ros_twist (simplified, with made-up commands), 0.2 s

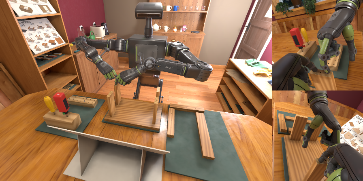R 332 -171 967, -11 31 -95, 59 79 19, 46, tips 13 6 122, 15 90 122, 7 44 74, -10 40 66, -21 39 60. L 366 -97 968, -21 -40 -89, -61 77 -21, 48, tips 15 -5 124, 15 -92 125, 6 -44 74, -10 -41 66, -21 -39 59. Base. Camera 1055 164 1397, -81 -20 -56, -24 97 0

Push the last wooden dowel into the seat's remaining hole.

right_twist: {linear: {x: 0.010, y: -0.010, z: 0.112}, angular: {x: 0.00, y: 0.00, z: 0.00}}
right_gripper: {position: 0.042}
right_thumb: {thumb_x: 0.000, thumb_y: 0.000, thumb_z: 0.000}
right_index: {index_x: -0.001, index_y: -0.006, index_z: 0.005}
right_middle: {middle_x: 0.000, middle_y: 0.000, middle_z: 0.000}
right_ring: {ring_x: 0.000, ring_y: 0.000, ring_z: 0.000}
right_little: {little_x: 0.000, little_y: 0.000, little_z: 0.000}
left_twist: {linear: {x: 0.014, y: -0.002, z: 0.117}, angular: {x: 0.00, y: 0.01, z: -0.01}}
left_gripper: {position: 0.040}
left_thumb: {thumb_x: 0.000, thumb_y: 0.000, thumb_z: 0.000}
left_index: {index_x: 0.000, index_y: 0.000, index_z: 0.000}
left_middle: {middle_x: 0.000, middle_y: 0.000, middle_z: 0.000}
left_ring: {ring_x: 0.000, ring_y: 0.000, ring_z: 0.000}
left_little: {little_x: 0.000, little_y: 0.000, little_z: 0.000}
cmd_vel: {linear: {x: 0.000, y: 0.000}, angular: {z: 0.00}}
